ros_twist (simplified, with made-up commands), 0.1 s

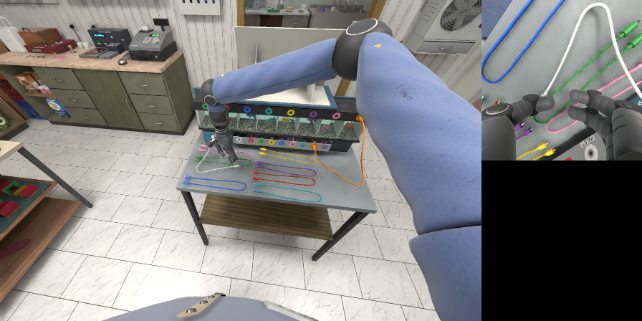R 756 156 55, 8 -7 -99, 74 67 1, 21, tips 0 -22 159, 15 21 160, -15 21 160. Base. Camera 137 8 707, 68 9 -73, 13 -99 0

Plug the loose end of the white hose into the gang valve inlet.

twist: {linear: {x: -0.041, y: -0.042, z: -0.045}, angular: {x: 0.00, y: -0.02, z: -0.90}}
gripper: {position: 0.021}
thumb: {thumb_x: 0.000, thumb_y: 0.000, thumb_z: 0.000}
index: {index_x: 0.000, index_y: 0.000, index_z: 0.000}
middle: {middle_x: 0.000, middle_y: 0.000, middle_z: 0.000}
cmd_vel: {linear: {x: 0.000, y: 0.000}, angular: {z: 0.00}}
